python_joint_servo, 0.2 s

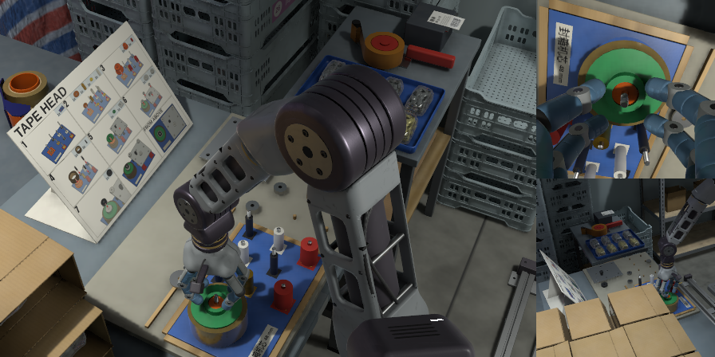R joints 17 11 136 0 33 -32, 651 -103 130, 1 0 -100, 96 26 1, 34, tips 19 -25 147, 18 25 147, -18 25 146, -18 -25 146. Torso joints 334. Base. Camera 232 489 1169, 32 -61 -72, -89 -46 0
arm.servo_j([0.293, 0.191, 2.372, 0.004, 0.573, -0.564])
arm.gripper.move(0.034)
arm.move_thumb(0.019, -0.025, 0.147)
arm.move_index(0.018, 0.025, 0.147)
arm.move_middle(-0.018, 0.025, 0.146)
arm.move_ring(-0.018, -0.025, 0.146)
torso.move(0.334)
base.move(0.000, 0.000, 0.000)

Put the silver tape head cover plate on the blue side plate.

arm.servo_j([0.367, 0.203, 2.275, 0.004, 0.658, -0.550])
arm.gripper.move(0.035)
arm.move_thumb(0.019, -0.026, 0.147)
